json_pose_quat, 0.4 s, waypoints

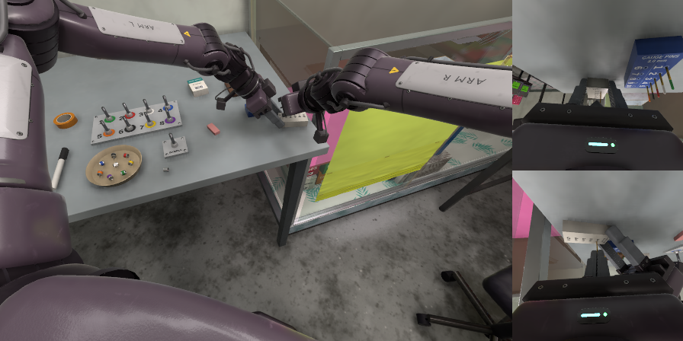R 657 150 874, 52 52 -68, -71 71 0, 1. L 645 170 840, 27 -56 -78, 90 43 0, 40. Camera 127 30 1279, 57 23 -79, 37 -93 0
{"right": {"position": [0.657, 0.150, 0.874], "rotation": [0.369, -0.351, 0.847, 0.153], "gripper": 0.001}, "left": {"position": [0.645, 0.170, 0.840], "rotation": [0.277, 0.503, 0.799, -0.175], "gripper": 0.040}}

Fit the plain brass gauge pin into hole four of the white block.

{"right": {"position": [0.664, 0.135, 0.888], "gripper": 0.000}, "left": {"gripper": 0.030}}
